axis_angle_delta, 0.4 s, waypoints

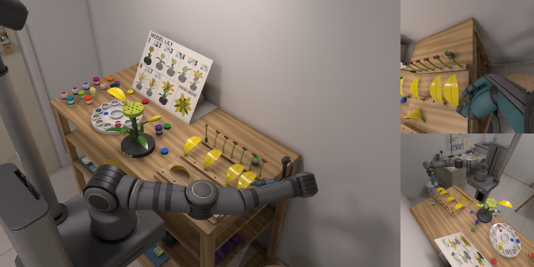R 492 -195 85, -40 86 -31, 62 1 -79, 14, tips 13 24 104, 18 54 106, 4 48 97. Base. Camera -238 -669 1022, 54 55 -64, 71 -70 0

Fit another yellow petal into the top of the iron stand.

position: -0.9 3.5 -2.2; rotation: -0.57 0.34 -0.75 0.7; gripper: 1.4; thumb: 0.0 0.0 0.0; index: 0.0 0.0 0.0; middle: 0.0 0.2 0.4
base: 0.0 0.0 0.0
